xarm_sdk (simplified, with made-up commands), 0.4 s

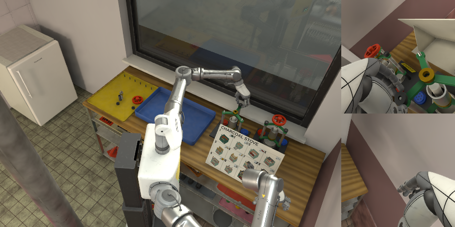R 532 -176 1256, 0 0 -100, 100 0 0, 104, tips 9 -10 133, 25 112 135, 6 113 135, -11 113 131. L 518 630 1038, -1 1 -100, -75 67 1, 26, tips 15 -30 133, 25 -73 135, 7 -72 134, -11 -43 68. Base. Camera 160 -739 2407, -6 67 -74, 100 8 -1
right.set_servo_cartesian([531.8, -176.0, 1255.8, -179.9, 0.1, 90.0])
right.set_gripper_position(850)
right.move_thumb(8.8, -10.0, 133.1)
right.move_index(24.9, 112.3, 134.9)
right.move_middle(6.5, 112.7, 135.3)
right.move_ring(-11.3, 113.1, 131.3)
left.set_servo_cartesian([518.0, 630.2, 1038.0, 179.2, -0.3, -131.7])
left.set_gripper_position(213)
left.move_thumb(15.4, -30.3, 132.7)
left.move_index(25.4, -73.0, 134.8)
left.move_middle(7.0, -72.0, 133.8)
left.move_ring(-11.0, -43.3, 67.9)
base.move(0.0, 0.0, 0.0)

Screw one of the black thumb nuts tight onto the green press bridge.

right.set_servo_cartesian([532.9, -177.1, 1254.7, -179.9, 0.1, 90.0])
right.move_thumb(8.8, -9.9, 133.1)
right.move_middle(6.5, 112.7, 135.4)
right.move_ring(-11.4, 113.0, 131.4)
left.set_servo_cartesian([518.7, 628.7, 1038.5, 180.3, 0.0, -94.5])
left.set_gripper_position(182)
left.move_thumb(15.3, -31.8, 134.1)
left.move_index(25.4, -69.5, 135.0)
left.move_middle(7.0, -69.6, 135.1)
left.move_ring(-11.0, -43.3, 71.9)
base.move(0.1, -0.1, 0.0)
